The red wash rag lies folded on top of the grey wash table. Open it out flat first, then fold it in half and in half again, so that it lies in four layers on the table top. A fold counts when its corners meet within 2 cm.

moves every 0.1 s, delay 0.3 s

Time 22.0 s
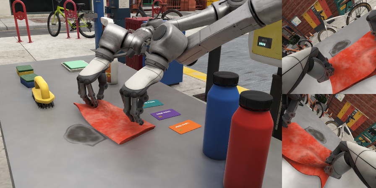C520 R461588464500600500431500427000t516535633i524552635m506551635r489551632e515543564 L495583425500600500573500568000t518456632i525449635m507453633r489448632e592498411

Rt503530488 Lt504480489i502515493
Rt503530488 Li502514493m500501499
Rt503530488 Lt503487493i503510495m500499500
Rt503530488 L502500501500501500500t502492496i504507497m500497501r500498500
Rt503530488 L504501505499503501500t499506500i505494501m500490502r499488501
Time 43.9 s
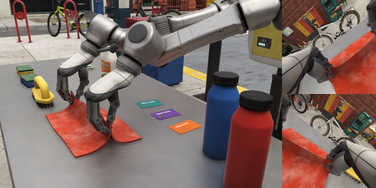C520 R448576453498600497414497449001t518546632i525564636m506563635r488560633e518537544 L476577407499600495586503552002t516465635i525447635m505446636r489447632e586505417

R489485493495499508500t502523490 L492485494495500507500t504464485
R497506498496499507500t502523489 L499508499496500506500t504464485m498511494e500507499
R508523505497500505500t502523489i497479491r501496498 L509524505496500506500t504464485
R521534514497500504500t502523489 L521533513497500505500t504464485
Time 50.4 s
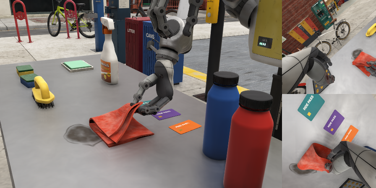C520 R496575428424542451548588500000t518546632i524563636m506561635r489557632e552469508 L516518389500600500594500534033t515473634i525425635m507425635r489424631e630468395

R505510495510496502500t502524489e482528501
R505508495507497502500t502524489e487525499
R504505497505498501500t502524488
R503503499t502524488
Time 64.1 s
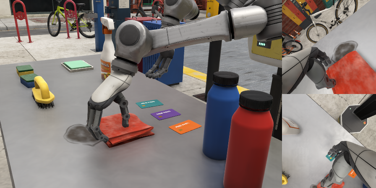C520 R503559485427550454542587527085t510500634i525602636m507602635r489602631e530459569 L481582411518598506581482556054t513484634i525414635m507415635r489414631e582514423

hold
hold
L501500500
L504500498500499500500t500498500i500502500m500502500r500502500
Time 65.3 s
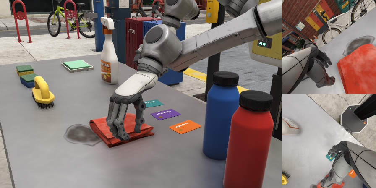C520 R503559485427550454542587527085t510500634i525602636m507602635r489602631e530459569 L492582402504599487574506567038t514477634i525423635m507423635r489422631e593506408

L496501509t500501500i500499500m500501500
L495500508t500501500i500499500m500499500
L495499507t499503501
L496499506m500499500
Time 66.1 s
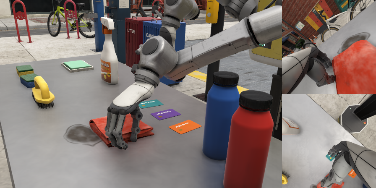C520 R503559485427550454542587527085t510500634i525602636m507602635r489602631e530459569 L490589406504599487574505567032t515473634i525425635m507425635r489425631e591510410

L503499498
L504499496
L505499495
L506498494
L507494495
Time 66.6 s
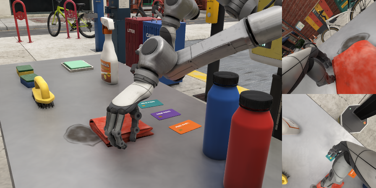C520 R503559485427550454542587527085t510500634i525602636m507602635r489602631e530459569 L489589406504599487574506567032t515473634i525425635m507425635r489425631e591510410

L508488497
L507480502
L506474507e501483501
L506471511
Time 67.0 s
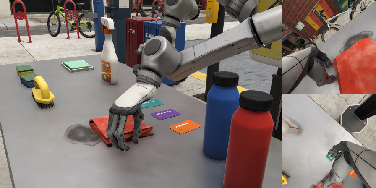C520 R503559485427550454542587527085t510500634i525602636m507602635r489602631e530459569 L491588403504599487574506567032t515473634i525425635m507425635r489425631e592510408

L506472511
L504482507
hold
hold
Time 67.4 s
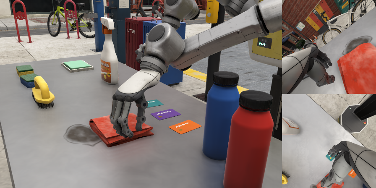C520 R503559485427550454542587527085t510500634i525602636m507602635r489602631e530459569 L494579405504599487574506567032t515473634i525425635m507425635r489425631e595502407

hold
hold
hold
L507477505502502501500t499504500i500496500m500496500r500496500
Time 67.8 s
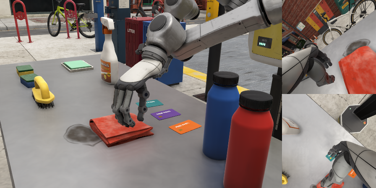C520 R503559485427550454542587527085t510500634i525602636m507602635r489602631e530459569 L494574407504599487574506567032t515473634i525425635m507425635r489425631e595500407

L512456510504505501500t499507500i500492500m500493500r500492500e515474492
L518444514504506502500t498510500i500490500m500490500r500490500e521466490
L522446518504506501500t498511500i500489500m500490500r500490500e522468491
L525450520505506501500t498511500i500490500m500490500r500490500e524470491
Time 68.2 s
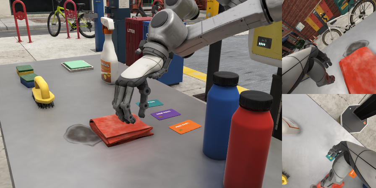C520 R503559485427550454542587527085t510500634i525602636m507602635r489602631e530459569 L495569408503599489575505566037t514475634i525423635m507422635r489422631e596498406

L527453522505506500500t498511499i500489500m500490500r500489500
L530456524505506500500t498511499i500489500m500489500r500489500
R501499500 L530459524505506500500t498511500i500489500m500489500r500489500
L521473516t498511500i500490500m500489500r500490500
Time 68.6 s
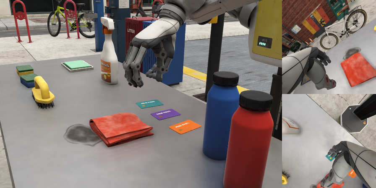C520 R503559485427550454542587527085t510500634i525602636m507602635r489602631e530459569 L504549416500600495580503559064t512489634i525409635m507409635r489409631e607484401

L509489507t498510500i500494501m500489500r500490500
Lt499508499i500495501m500491500r500492500
Li500497500r500494500
Li500495499
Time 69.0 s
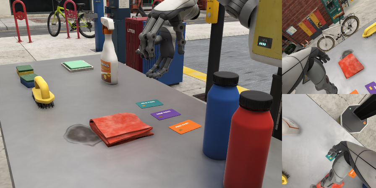C520 R503559485427550454542587527085t510500634i525602636m507602635r489602631e530459569 L514535423499600499584501554093t510504634i525395635m507395635r489394631e617475398

L502498501t500501500
L502497501
hold
hold
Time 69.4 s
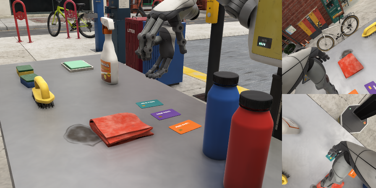C520 R503559485427550454542587527085t510500634i525602636m507602635r489602631e530459569 L513536423500600500584500554104t509510633i525389635m507388635r489387631e616475398

hold
hold
hold
hold
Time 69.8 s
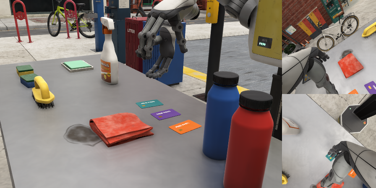C520 R503559485427550454542587527085t510500634i525602636m507602635r489602631e530459569 L513535423500600500584500554104t509510633i525387635m507388635r489387631e617475399

hold
hold
hold
hold
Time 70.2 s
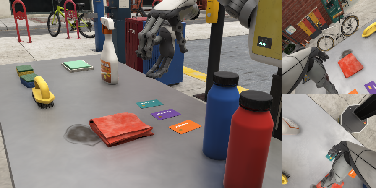C520 R503559485427550454542587527085t510500634i525602636m507602635r489602631e530459569 L513535423500600500584500554104t509510633i525387635m507388635r489387631e617475399

hold
hold
hold
hold
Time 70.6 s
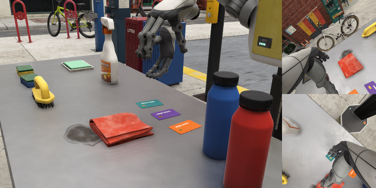C520 R503559485427550454542587527085t510500634i525602636m507602635r489602631e530459569 L513535423500600500584500554104t509510633i525387635m507388635r489387631e617475399

done
